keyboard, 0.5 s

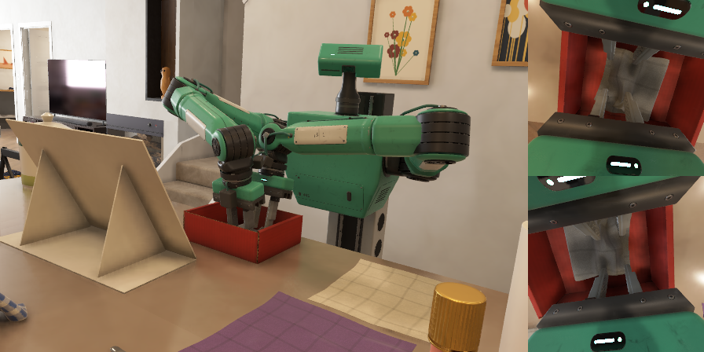R -32 324 947, 12 98 16, 81 0 -58, 31. L 11 324 1007, -14 97 -20, -81 0 58, 31. Base. Camera 1286, 1 20 98, 100 -6 0

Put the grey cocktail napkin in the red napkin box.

R> a5 r63 s8 k5 j3 L> d5 r63 w8 i5 l4
